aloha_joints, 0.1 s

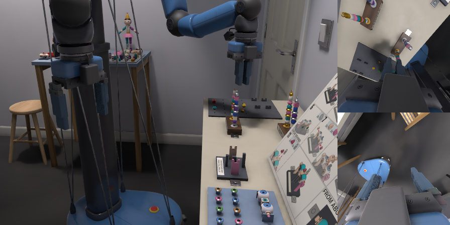R joints 34 2 113 0 -114 -34, 373 -410 167, 0 0 -100, 0 -100 0, 94. L joints -14 15 93 0 -108 -24, 508 104 155, 0 0 -100, -62 -78 0, 14. Torso joints 842. Base. Camera 887 -777 403, -57 74 -36, 80 61 -1
[-0.252, 0.257, 1.631, 0.004, -1.885, -0.421, 0.15, 0.587, 0.026, 1.967, 0.000, -1.994, -0.587, 1.00, 0.842, 0.000, 0.000, 0.000]

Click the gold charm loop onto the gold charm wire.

[-0.169, 0.199, 1.640, -0.003, -1.842, -0.236, 0.15, 0.588, 0.027, 1.966, 0.000, -1.993, -0.587, 1.00, 0.842, 0.000, 0.000, 0.000]
